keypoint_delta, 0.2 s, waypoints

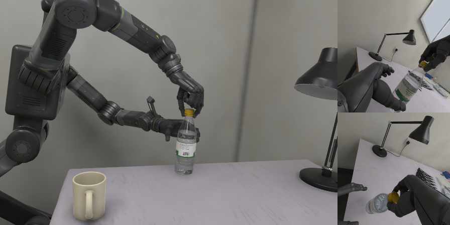R 80 185 885, 0 100 0, 94 0 -35, 11, tips 15 27 124, 15 62 125, 6 45 62, -10 42 56, -22 42 51. L 66 284 960, 16 20 -97, -97 20 -12, 89, tips 15 5 125, 21 -99 125, 4 -99 126, -12 -100 122, -27 -97 106. Camera 407, 1 21 98, 100 -6 0

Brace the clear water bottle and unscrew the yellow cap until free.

R500507501510501496489501503t502523492i504477491m500500500r500500501l500500500 L500500499495502500504500501t500500500i500500500m500499500r500500500l500500500
